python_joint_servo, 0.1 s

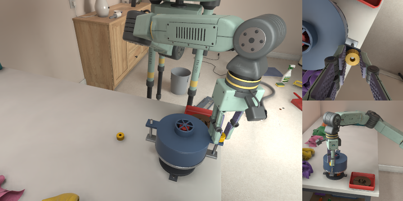R joints 14 116 -87 75 -66 99 39, 734 257 154, 0 0 -100, -41 91 0, 23. Torso joints 513. Base. Camera 1104 176 489, -77 -23 -59, -32 95 4
arm.servo_j([0.248, 2.016, -1.518, 1.313, -1.146, 1.727, 0.687])
arm.gripper.move(0.023)
torso.move(0.513)
base.move(0.000, 0.000, 0.000)

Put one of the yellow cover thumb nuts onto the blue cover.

arm.servo_j([0.247, 2.010, -1.519, 1.319, -1.156, 1.723, 1.231])
arm.gripper.move(0.018)
torso.move(0.515)
